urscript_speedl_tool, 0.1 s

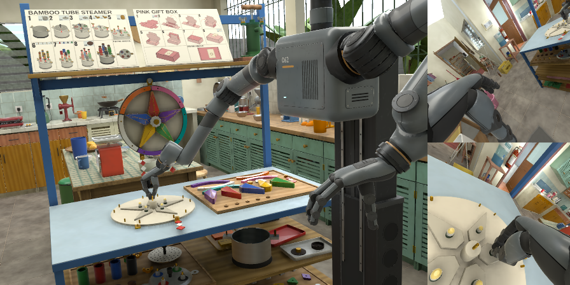R -306 510 1637, 0 100 0, -96 0 27, 0, tips 17 40 123, 24 51 124, 6 49 123, -13 41 63. L 231 298 729, -20 98 2, 97 20 -9, 96, tips 17 13 122, 29 -106 123, 6 -107 125, -18 -107 121. Base. Camera 1381, -1 18 98, 100 7 0

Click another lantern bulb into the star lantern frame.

speedl(in_tool([0.000, -0.038, -0.063, 0.00, 0.00, 0.00]), a=5) # right
rq_move(255) # right
set_thumb([-0.006, -0.011, 0.008]) # right
set_index([0.000, 0.000, 0.000]) # right
set_middle([0.000, 0.000, 0.000]) # right
set_ring([0.000, 0.000, 0.000]) # right
speedl(in_tool([0.000, 0.000, 0.000, 0.00, 0.00, 0.00]), a=5) # left
rq_move(0) # left
set_thumb([0.000, 0.000, 0.000]) # left
set_index([0.000, 0.000, 0.000]) # left
set_middle([0.000, 0.000, 0.000]) # left
set_ring([0.000, 0.000, 0.000]) # left
set_base([0.000, 0.000, 0.00])
